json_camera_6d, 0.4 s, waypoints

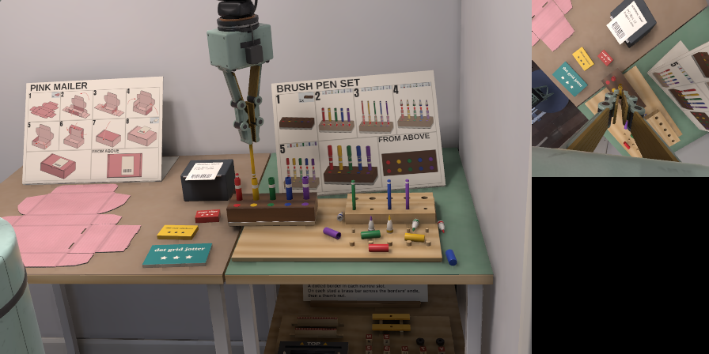R -37 -101 1618, 9 92 38, 80 -29 52, 6. Base. Camera 1519, -9 -92 -38
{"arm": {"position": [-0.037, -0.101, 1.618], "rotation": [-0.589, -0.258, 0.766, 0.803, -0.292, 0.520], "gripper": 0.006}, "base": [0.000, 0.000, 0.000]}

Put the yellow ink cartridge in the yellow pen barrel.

{"arm": {"position": [-0.036, -0.093, 1.622], "rotation": [-0.590, -0.258, 0.766, 0.803, -0.292, 0.520], "gripper": 0.000}, "base": [0.000, 0.000, 0.000]}
